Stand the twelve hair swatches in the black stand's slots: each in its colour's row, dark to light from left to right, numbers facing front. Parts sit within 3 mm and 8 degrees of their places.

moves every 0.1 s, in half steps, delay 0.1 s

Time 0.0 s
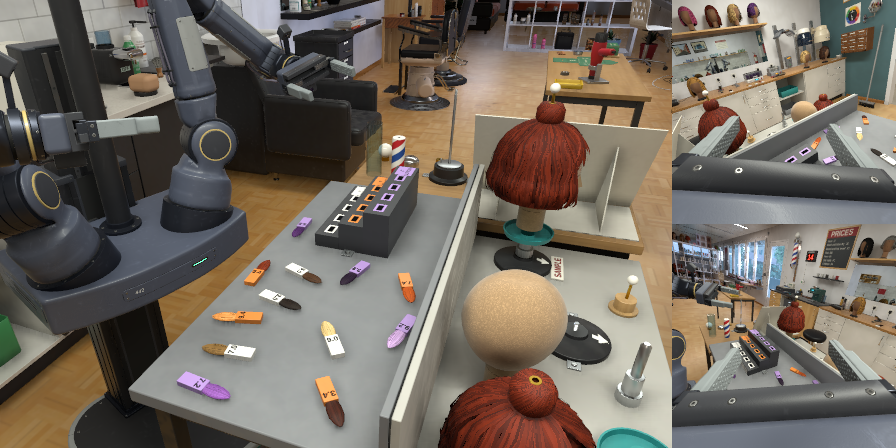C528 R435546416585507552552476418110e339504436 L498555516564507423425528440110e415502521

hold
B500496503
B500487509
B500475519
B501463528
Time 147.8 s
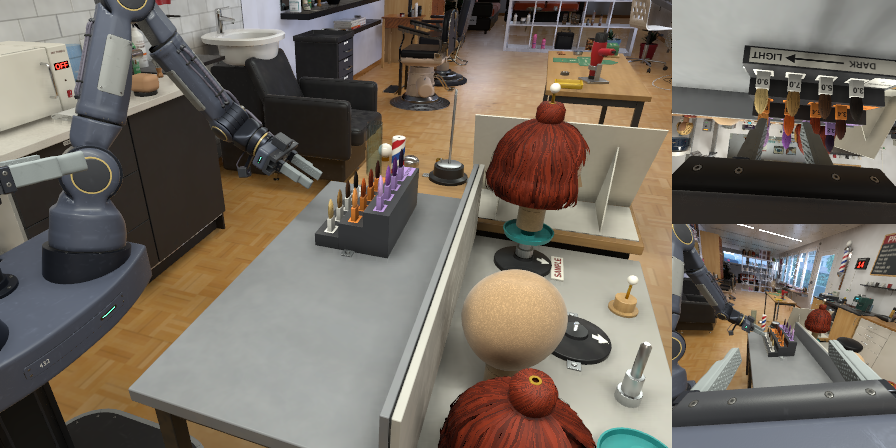C528 R422546381561507579578476442110e325504366 L488604501582549469535500593042e401510503

hold
hold
hold
hold
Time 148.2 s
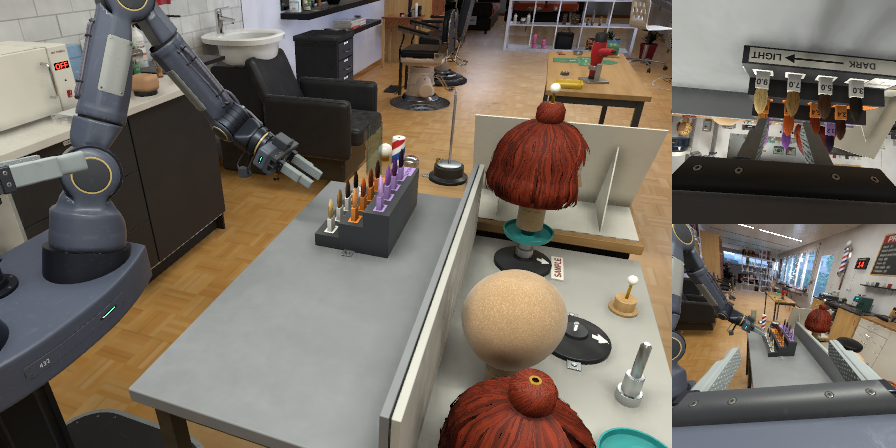C528 R422546381561507579578476442110e325504366 L488605501582549469535500594042e401510503

hold
hold
L498498499
hold
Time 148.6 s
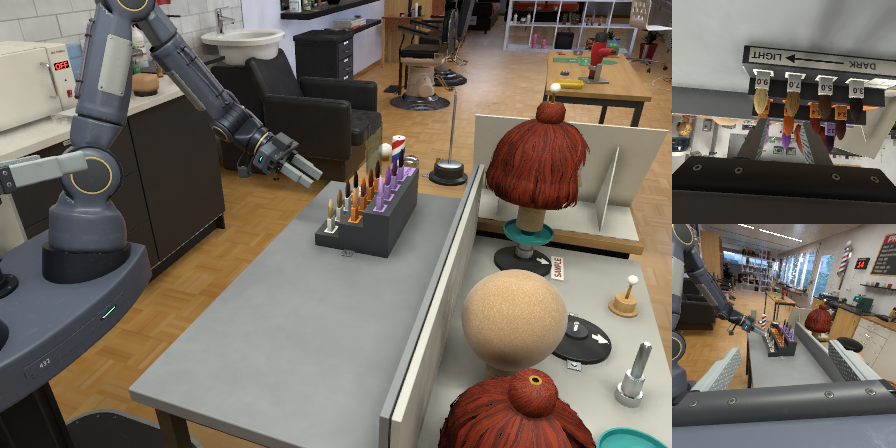C528 R422546381561507579578476442110e325504366 L488605501582549469535500593042e401510503

done
